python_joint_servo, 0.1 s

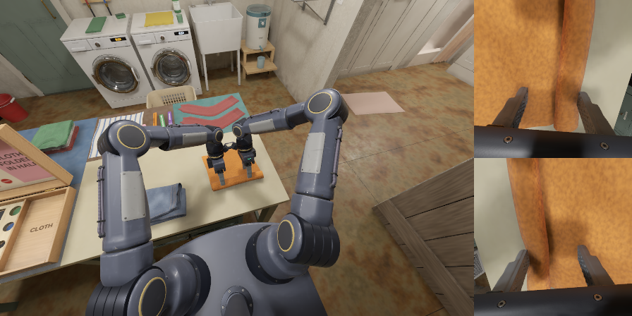R joints 20 57 30 94 -46 70 -53, 419 -180 850, -38 0 -92, 92 0 -38, 61. L joints -13 71 23 76 -29 69 -40, 417 -53 850, -39 0 -92, -92 0 39, 63. Torso joints 555. Base. Head -16 56. Camera 41 -21 1557, 54 -16 -83, -28 -96 0
right.servo_j([0.353, 0.998, 0.527, 1.633, -0.796, 1.225, -0.921])
right.gripper.move(0.061)
left.servo_j([-0.228, 1.244, 0.393, 1.330, -0.515, 1.205, -0.701])
left.gripper.move(0.063)
torso.move(0.555)
base.move(0.000, 0.000, 0.000)
head.move(-0.282, 0.971)

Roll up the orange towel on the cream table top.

right.servo_j([0.353, 1.002, 0.526, 1.631, -0.795, 1.228, -0.923])
right.gripper.move(0.062)
left.servo_j([-0.226, 1.251, 0.391, 1.326, -0.514, 1.207, -0.703])
left.gripper.move(0.060)
